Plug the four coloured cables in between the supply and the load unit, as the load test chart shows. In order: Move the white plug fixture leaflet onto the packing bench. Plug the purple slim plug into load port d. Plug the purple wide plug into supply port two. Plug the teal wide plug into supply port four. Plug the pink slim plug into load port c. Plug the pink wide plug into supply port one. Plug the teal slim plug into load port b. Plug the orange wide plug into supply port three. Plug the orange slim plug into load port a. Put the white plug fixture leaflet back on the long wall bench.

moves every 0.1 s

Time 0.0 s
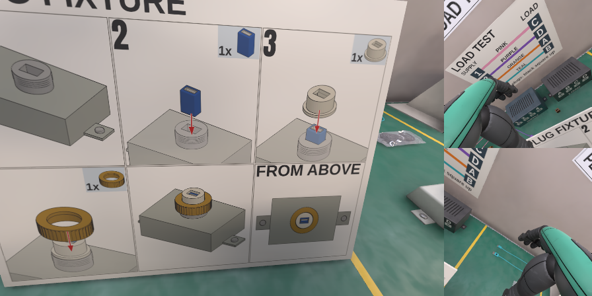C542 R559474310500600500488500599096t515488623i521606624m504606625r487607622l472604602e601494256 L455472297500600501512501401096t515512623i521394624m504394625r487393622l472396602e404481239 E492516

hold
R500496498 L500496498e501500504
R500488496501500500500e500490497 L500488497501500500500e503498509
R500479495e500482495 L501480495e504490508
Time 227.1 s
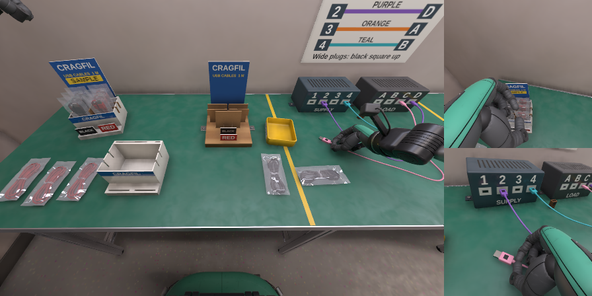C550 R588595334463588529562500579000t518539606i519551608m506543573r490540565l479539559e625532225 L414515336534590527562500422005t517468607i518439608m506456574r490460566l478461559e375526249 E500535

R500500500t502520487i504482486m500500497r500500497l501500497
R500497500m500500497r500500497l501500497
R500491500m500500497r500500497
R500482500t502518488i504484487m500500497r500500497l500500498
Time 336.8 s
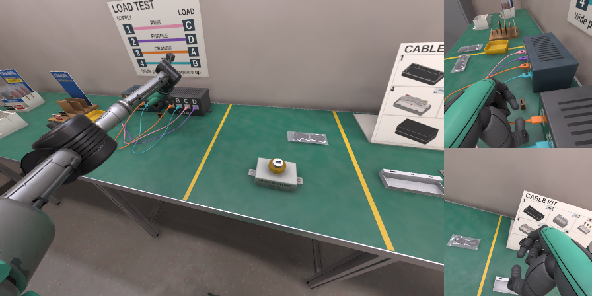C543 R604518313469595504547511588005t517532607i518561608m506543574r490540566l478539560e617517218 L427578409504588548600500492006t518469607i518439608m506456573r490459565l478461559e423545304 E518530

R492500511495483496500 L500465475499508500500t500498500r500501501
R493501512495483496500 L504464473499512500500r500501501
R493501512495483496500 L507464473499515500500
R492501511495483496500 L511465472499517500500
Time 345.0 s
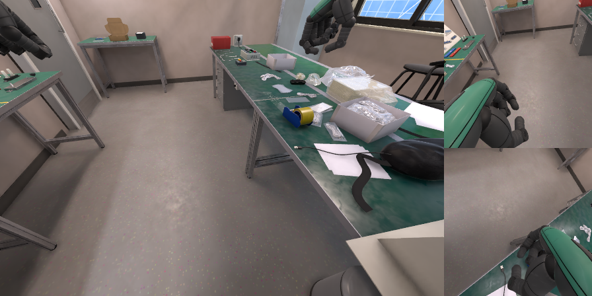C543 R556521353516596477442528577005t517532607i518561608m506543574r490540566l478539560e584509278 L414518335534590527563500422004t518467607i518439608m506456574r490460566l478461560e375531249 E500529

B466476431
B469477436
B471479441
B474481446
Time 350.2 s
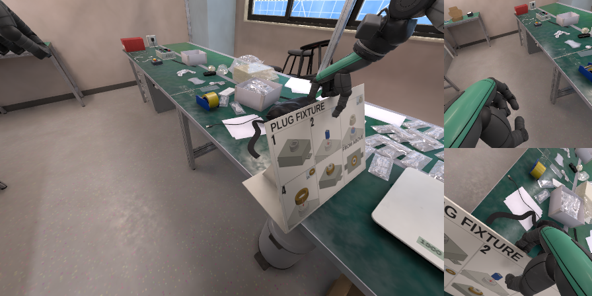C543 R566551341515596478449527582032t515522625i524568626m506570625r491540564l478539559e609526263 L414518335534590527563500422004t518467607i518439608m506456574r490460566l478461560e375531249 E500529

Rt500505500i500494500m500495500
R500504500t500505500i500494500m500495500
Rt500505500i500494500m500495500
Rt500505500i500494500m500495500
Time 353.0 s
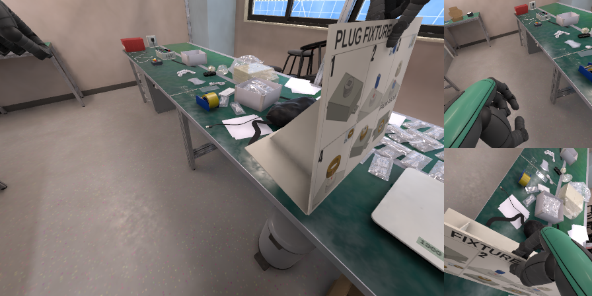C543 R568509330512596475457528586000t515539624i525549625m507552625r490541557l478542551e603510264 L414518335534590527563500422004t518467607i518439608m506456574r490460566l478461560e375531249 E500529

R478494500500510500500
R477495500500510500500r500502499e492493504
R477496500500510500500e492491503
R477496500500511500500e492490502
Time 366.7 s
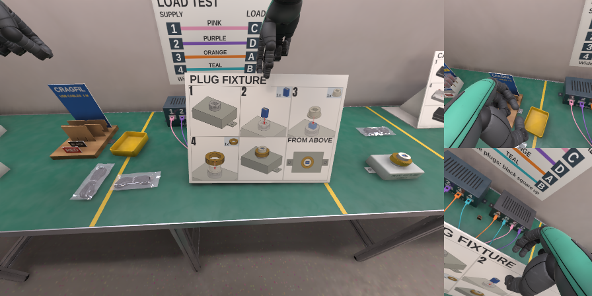C543 R523528352498596473507527596040t515519625i524574625m506575625r490541569l479539559e576504280 L414519335534590527563500422004t518467607i518439608m506456574r490460566l478461560e375532249 E500529

R503473505r500500498
R508474502r500500498
R517478494
R528482484r500499498
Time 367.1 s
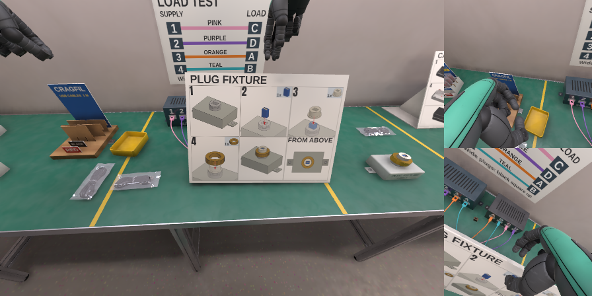C543 R528518351498596473507527596040t515519625i524574625m506575625r490541567l479539559e573500279 L414519335534590527563500422004t518467607i518439608m506456574r490460566l478461560e375532249 E500529

R537485477
R541486474e537497480
R541487473
R541488472
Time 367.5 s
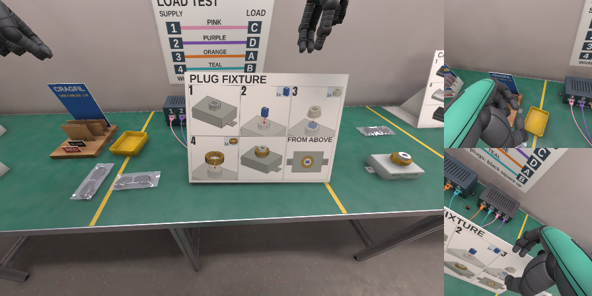C543 R545513340498596473507527596040t515519625i524574625m506575625r490540566l479539559e588499271 L414518335534590527563500422004t518467607i518439608m506456574r490460566l478461560e375531249 E500529

R540488473
R539488474499500500500
R533490478
R524493484
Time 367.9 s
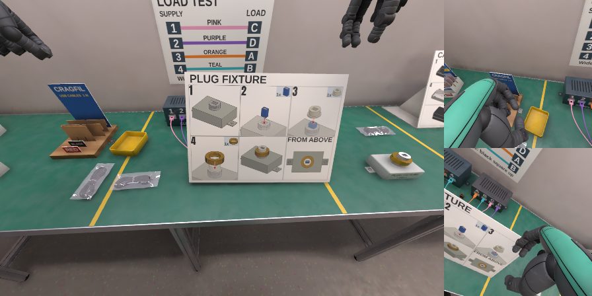C543 R560508330498596473507527596040t515519625i524574625m506575625r490540566l479539559e600502263 L414518335534590527562500422004t518467607i518439608m506456574r490460566l478461560e375532249 E500529

R513496491
R505498497
hold
hold
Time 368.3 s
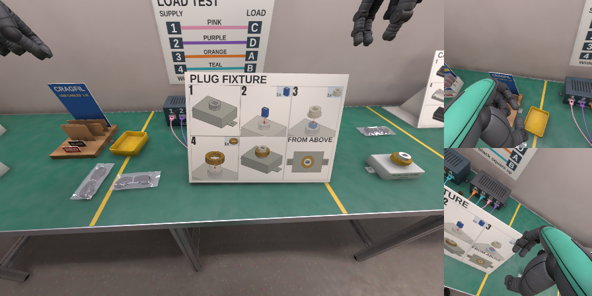C543 R562508329498596473507527596040t515519625i524574625m506575625r490540566l479539559e602502261 L414518335534590527563500422004t518467607i518439608m506456574r490460566l478461560e375531249 E500529

hold
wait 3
R499500501
hold
R500500500
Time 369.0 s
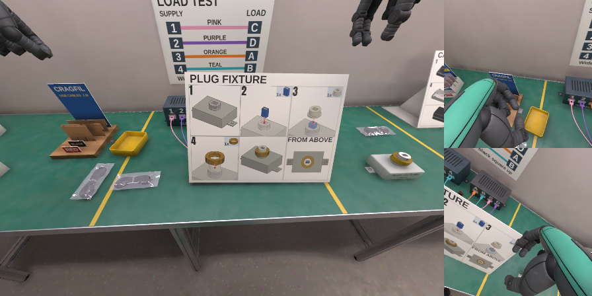C543 R562508329498596473507528596040t515519625i524574625m506575625r490540566l479539559e602502261 L414518335534590527563500422004t518467607i518439608m506456574r490460566l478461560e375531249 E500529

hold
hold
hold
hold
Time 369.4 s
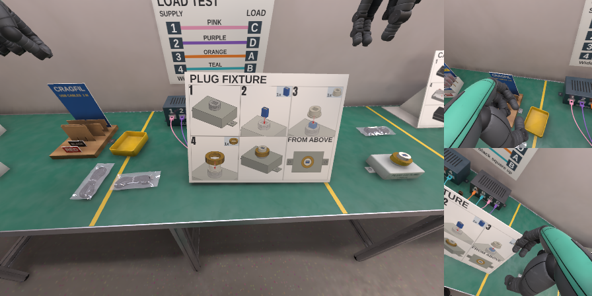C543 R562508329498596473507527596040t515519625i524574625m506575625r490540566l479539559e602502261 L414518335534590527563500422004t518467607i518439608m506456574r490460566l478461560e375531249 E500529

hold
hold
hold
hold
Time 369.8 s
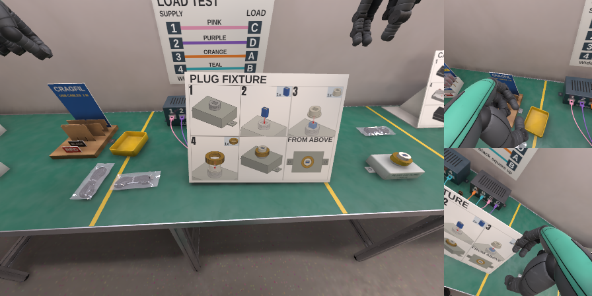C543 R562508329498596473507527596040t515519625i524574625m506575625r490540566l479539559e602502261 L414518335534590527563500422004t518467607i518439608m506456574r490460566l478461560e375531249 E500529

done
